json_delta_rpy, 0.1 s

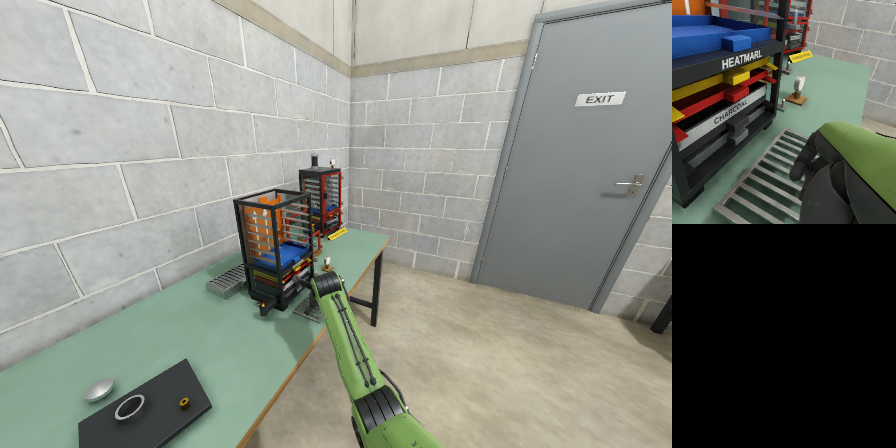R 719 -253 766, 30 30 -90, 71 -70 0, 29, tips 16 17 107, 16 78 107, 6 44 74, -10 40 67. Base. Head -28 21. Camera 133 -43 1293, 83 -43 -35, -46 -89 0

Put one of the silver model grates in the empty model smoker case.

{"base": {"forward": 1.9, "left": 0.0, "turn_left": -0.1}}
